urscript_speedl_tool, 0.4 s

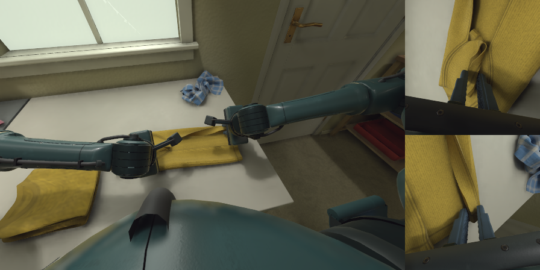R 84 401 385, -14 78 61, -14 -63 76, 16. L -160 401 288, -15 77 62, 20 64 -74, 17. Base. Head -14 49. Camera 1229, 0 75 66, 100 0 0

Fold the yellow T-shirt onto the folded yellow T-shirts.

speedl(in_tool([0.001, -0.002, -0.004, 0.05, 0.02, -0.01]), a=5) # right
rq_move(203) # right
speedl(in_tool([0.001, 0.004, -0.010, -0.17, -0.01, -0.01]), a=5) # left
rq_move(214) # left
set_base([0.000, 0.000, 0.000])
set_head([0.00, 0.00])
